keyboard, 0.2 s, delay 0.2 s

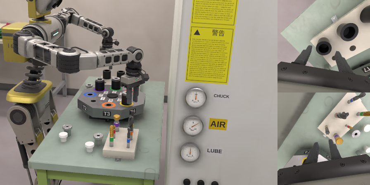R -2 588 1433, 0 100 1, -64 0 -76, 30. L -168 640 2112, 0 100 0, 60 0 -80, 68. Base. Camera 767, 2 36 93, 100 -5 0

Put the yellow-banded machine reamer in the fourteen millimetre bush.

R> d1 f1 s4
